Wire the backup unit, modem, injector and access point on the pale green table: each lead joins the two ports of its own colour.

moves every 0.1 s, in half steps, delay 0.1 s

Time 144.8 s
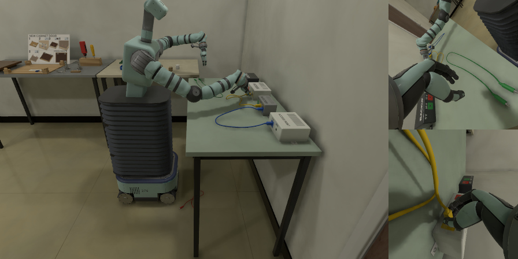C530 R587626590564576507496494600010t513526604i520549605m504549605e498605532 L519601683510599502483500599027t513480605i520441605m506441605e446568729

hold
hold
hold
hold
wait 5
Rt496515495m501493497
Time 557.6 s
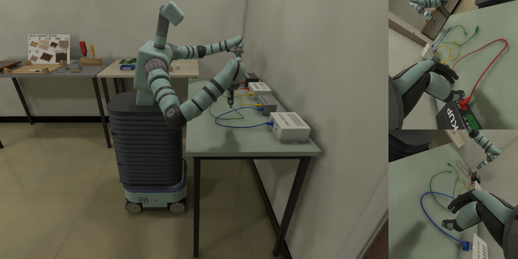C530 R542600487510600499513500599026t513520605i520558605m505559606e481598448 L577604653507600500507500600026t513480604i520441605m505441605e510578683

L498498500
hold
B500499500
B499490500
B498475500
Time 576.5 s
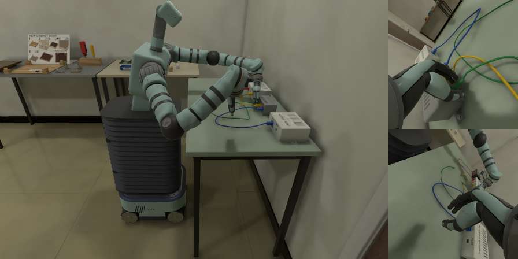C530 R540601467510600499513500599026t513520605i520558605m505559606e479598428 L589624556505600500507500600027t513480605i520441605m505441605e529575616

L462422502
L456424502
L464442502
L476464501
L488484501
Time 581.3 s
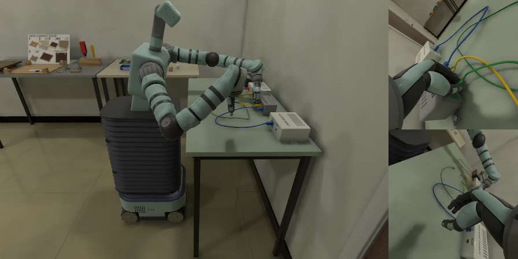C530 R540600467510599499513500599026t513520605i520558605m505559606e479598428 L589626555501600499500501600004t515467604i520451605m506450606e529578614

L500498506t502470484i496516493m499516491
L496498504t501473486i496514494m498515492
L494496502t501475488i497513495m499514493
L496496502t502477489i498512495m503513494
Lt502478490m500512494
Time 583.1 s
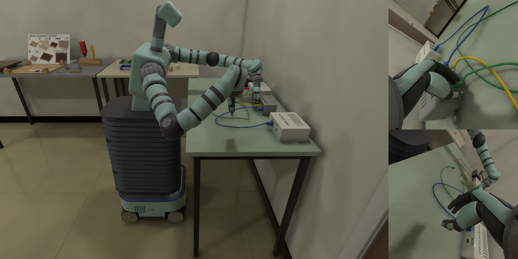C530 R540601467510600499513500599026t513520605i520558605m505559606e479598428 L589626555502600500498500600022t513477605i520444605m506442606e529577617

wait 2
L496496502
L494488502
L492476502
L484454501e503472514
L474432501
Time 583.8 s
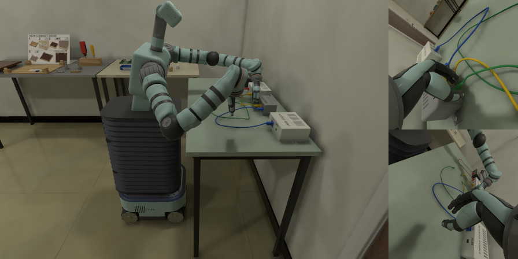C530 R540601467510600499513500599026t513520605i520558605m505559606e479598428 L588624555502600500498500600027t513480605i520441605m506441605e529576618

L462422502
L456424502
L464444502
L476466501
L488484501
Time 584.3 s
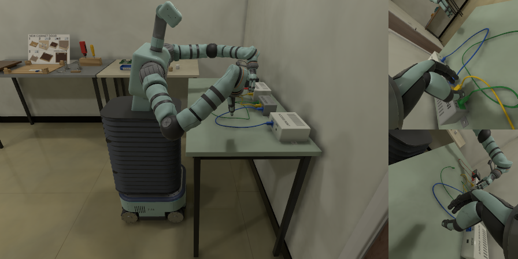C530 R540600467510600499513500599026t513520605i520558605m505559606e479598428 L580606555502600500498500600027t513480605i520441605m506441605e528566628

L496492502
hold
hold
L500504502t500496500i500503500m499503500
L506514502t500495499i499502500m499501500
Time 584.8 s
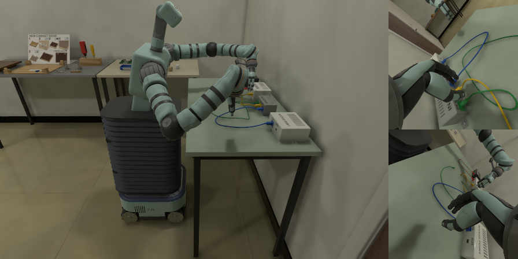C530 R540601467510600499513500599026t513520605i520558605m505559606e479598428 L578604554502600500498501600027t513480605i520441605m506441605e528565629

L514526501t500489498i499505499m499504499
L520540501t500498500i500501500m500501500
L526550501502500500500t500493498i500504499m500504499
L530552500t500503501i500501501m500501501
L524550503i500501500
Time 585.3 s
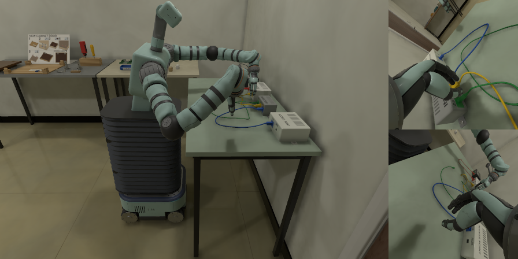C530 R540601467510600499513500599026t513520605i520558605m505559606e479598428 L584614554501600500499500600016t513473604i520445605m505444605e529570623

L516542503
L510530501
L504522500
L498512502
L496506502e500500494
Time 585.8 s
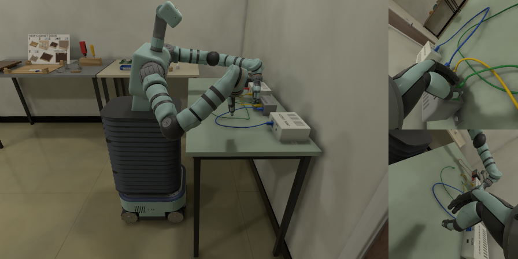C530 R540601467510600499513500599026t513520605i520558605m505559606e479598428 L589625554501600500499500600018t513475605i520446605m505445606e529577616

hold
hold
hold
Lt500495500i500504500m500506500
hold
Lt500495500i500504500m500506499
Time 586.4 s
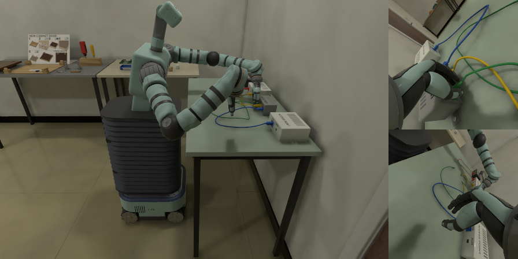C530 R540601467510600499513500599026t513520605i520558605m505559606e479598428 L589626554502600500498500600017t513475605i520446605m505446606e529577617

Lt500497500i500505500m500506499
Lt500500499m500501499
Li500505500
Lt500494499i500501500m500503499
Lt501487496i499504498m500507497
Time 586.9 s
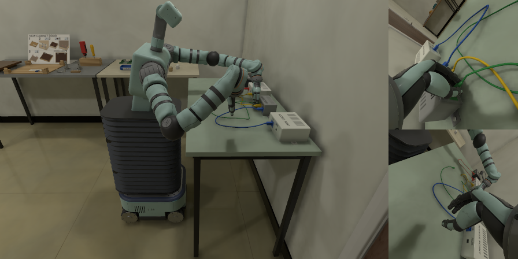C530 R540601467510600499513500599026t513520605i520558605m505559606e479598428 L589626554502600500498500600010t513473605i520452606m505450606e529577617

Lt502480493i498506497m500510496
Lt502479492i498508496m500510495
hold
Lt502481493
hold
Lm498511495
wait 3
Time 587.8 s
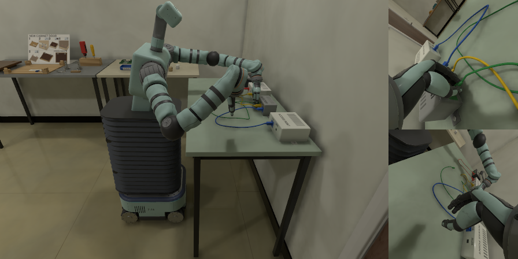C530 R540601467510600499513500599026t513520605i520558605m505559606e479598428 L589626554502600500499500600006t513470604i520452605m505451605e529576617

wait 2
Lt504471485i497513494m499516491
L498498504t506459473i496520489m499522486
L502498506t507459472i496521489
L506498508m498523486
L511498509
L513498509t506461473m499523485
L513500511
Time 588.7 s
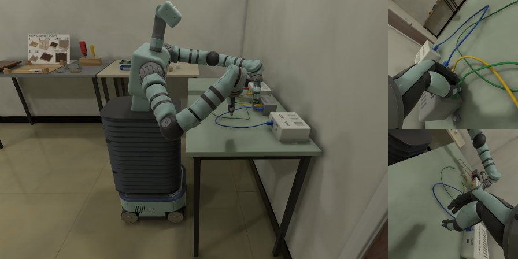C530 R539600467510599499513500599026t513520605i520558605m505559606e479598428 L589626555501600500499500600004t514468604i520452605m505451606e529577615

L513500511
hold
hold
Lt503466479i496519491m499520488
L509500510t502471484i496516493m499518491
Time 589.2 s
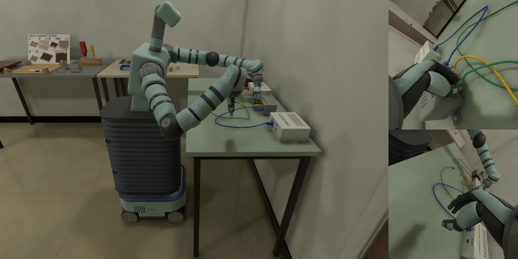C530 R539600467510599499513500599026t513520605i520558605m505559606e479598428 L589626555501600500500500600004t515467603i521451605m505450606e529577613

L504500508t501474487i497515494m499516492
L502498506t501477489i498514495m500515493
L498498504t502479490i499513495m500514493
L494498504t502479491i498512495m500513493
L492496502t502480492i498511496
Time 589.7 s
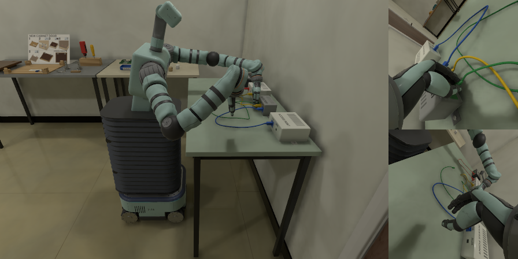C530 R540601467510600499513500599026t513520605i520558605m505559606e479598428 L589626555501600500499500600005t514468604i520451606m505450606e529577616

Lt502481492i497510496m500512494
Li498509497
Li498508497m499511495
Lt503481492
hold
Lt503485494i499506497m500508496
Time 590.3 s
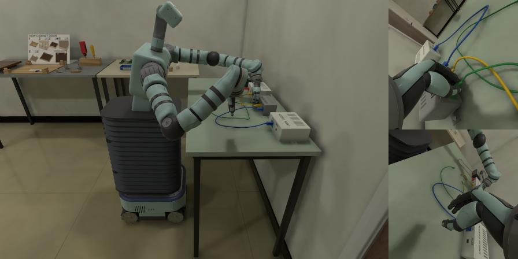C530 R540601467510600499513500599026t513520605i520558605m505559606e479598428 L589626555502600500499500600006t513469604i520452605m505450606e529577617

Lt501495499i500502500m501503499
Lt500501500i500499500m501500500
Lt500501500i500499500m500499500
Lt500502500i500498500m500498500
Lt501502500i500497500m500498500
L496498502t501506500i500494500m500495499
Lt500508500i500492500m500493499
hold
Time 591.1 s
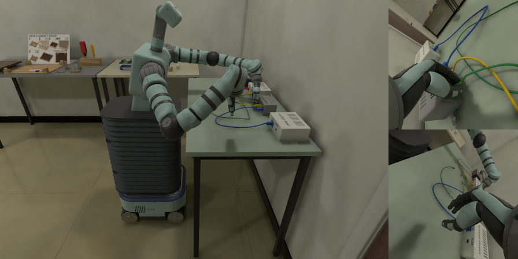C530 R540601467510600499513500599026t513520605i520558605m505559606e479598428 L588626555502600500498500600013t513473605i520448605m505446606e529577618

Lm500497500
hold
hold
L496494502
L496488502
L494476502
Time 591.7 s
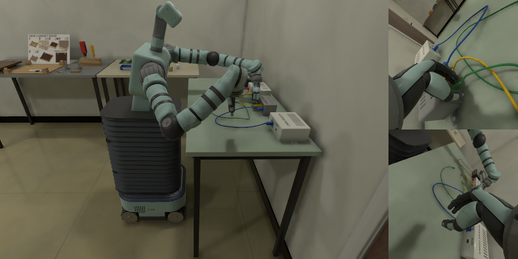C530 R540601467510600499513500599026t513520605i520558605m505559606e479598428 L588626555502600500498500600026t513480605i520441606m505441606e529577618

L484454503
L472432502
L460424502e496456534
L456426500
L464444502
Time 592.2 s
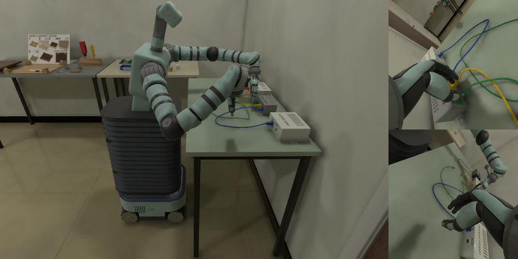C530 R540601467510600499513500599026t513520605i520558605m505559606e479598428 L583613555502600500498500600026t513480605i520441606m505441606e528569625

L476466501
L488482501
L496492502
hold
hold
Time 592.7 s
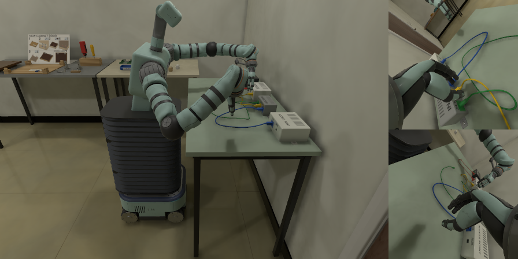C530 R540601467510600499513500599026t513520605i520558605m505559606e479598428 L578604554502600500498500600026t513480605i520441606m505441606e527564629

hold
B500507500
B500519500
B500532500
B501543500
B501552500
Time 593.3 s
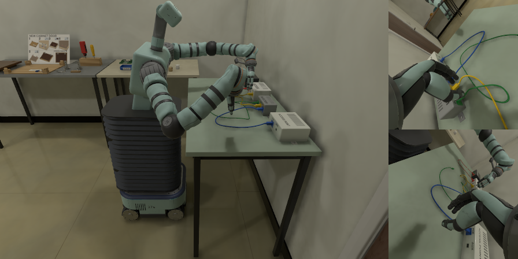C530 R540601474510600499513499599026t513520605i520558605m505559606e479598436 L578604561501600501498499600026t513480605i520441606m505441606e527564637

B501558501
B500561501
B500561500
B501557500
B501551501
